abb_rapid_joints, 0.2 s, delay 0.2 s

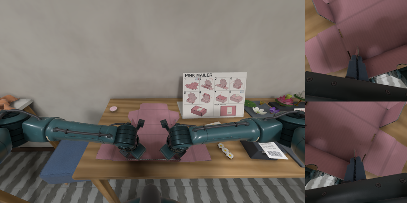R joints 75 33 -100 121 49 -83 54, 401 -89 71, 36 -1 -93, 59 -77 23, 2. L joints 77 31 -101 119 50 -81 55, 405 76 70, 35 0 -94, -59 -78 -22, 2. Torso joints 416. Base. Camera 116 -1 558, 80 -1 -60, -2 -100 0
T_ROB_R: MoveAbsJ [74.9,33.3,-99.7,121.0,48.6,-82.8,54.1], vmax, fine, tool0;
T_ROB_R: g_MoveTo 1.9;
T_ROB_L: MoveAbsJ [76.5,30.6,-101.1,118.8,50.3,-81.4,55.2], vmax, fine, tool0;
T_ROB_L: g_MoveTo 2.1;
Set_torso [415.8];
Set_base [0.0,0.0,0.0];

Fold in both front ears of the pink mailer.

T_ROB_R: MoveAbsJ [68.2,39.5,-91.4,121.8,46.8,-84.5,80.6], vmax, fine, tool0;
T_ROB_R: g_MoveTo 19.8;
T_ROB_L: MoveAbsJ [70.1,36.8,-93.1,119.8,48.0,-83.7,81.4], vmax, fine, tool0;
T_ROB_L: g_MoveTo 20.1;
